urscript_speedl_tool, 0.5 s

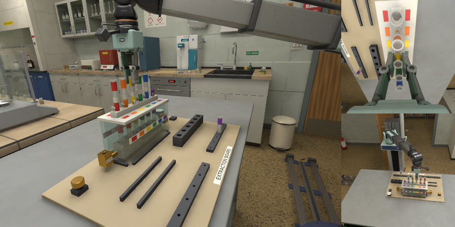R -122 78 566, -2 100 0, -90 -1 44, 15. Base. Camera 1193, -1 32 95, 100 3 0

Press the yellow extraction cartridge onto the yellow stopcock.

speedl(in_tool([0.000, 0.000, -0.018, 0.00, 0.00, 0.00]), a=5)
rq_move(255)
set_base([0.000, 0.000, 0.000])
